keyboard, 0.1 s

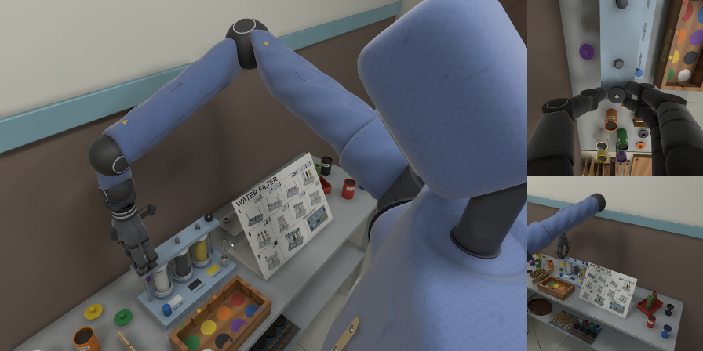R -338 761 639, 0 100 0, 75 0 -66, 29, tips 0 -27 177, 15 25 178, -15 25 178. Base. Camera 1822, 1 58 81, 100 -2 0

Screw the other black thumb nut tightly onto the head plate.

> q11
